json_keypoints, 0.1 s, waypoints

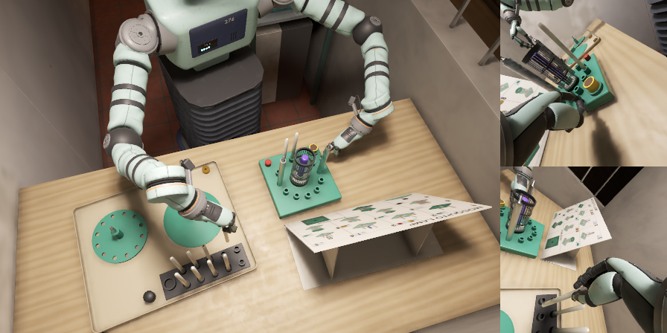R 649 -260 222, 0 -1 -100, 75 66 0, 2, tips 13 32 105, 20 47 105, 5 47 106. L 550 180 36, 0 -3 -100, -19 98 -3, 0, tips 28 -65 80, 24 -92 102, 5 -34 54. Base. Camera 905 -325 1000, -41 22 -89, 49 87 -1
{"right": {"points": [648.7, -259.7, 341.5, 640.4, -267.7, 221.5, 657.2, -252.9, 221.5], "thumb": [13.3, 32.2, 105.2], "index": [20.5, 46.8, 105.3], "middle": [5.0, 47.4, 106.1]}, "left": {"points": [550.0, 184.4, 156.4, 548.1, 190.2, 36.1, 551.9, 170.6, 36.8], "thumb": [27.7, -65.5, 79.5], "index": [24.0, -91.6, 101.9], "middle": [4.5, -33.7, 53.5]}, "base": [0.0, 0.0, 0.000]}

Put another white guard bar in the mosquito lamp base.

{"right": {"points": [621.7, -206.8, 383.1, 613.8, -213.0, 263.1, 629.0, -200.1, 263.1], "thumb": [12.5, 37.5, 103.6], "index": [20.1, 45.5, 104.9], "middle": [4.8, 43.4, 104.5]}, "left": {"points": [549.4, 184.6, 148.6, 547.7, 193.9, 28.5, 551.4, 174.3, 28.6], "thumb": [27.7, -65.4, 79.5], "index": [22.7, -76.2, 105.4], "middle": [4.6, -33.3, 54.2]}, "base": [0.2, 0.7, -0.001]}
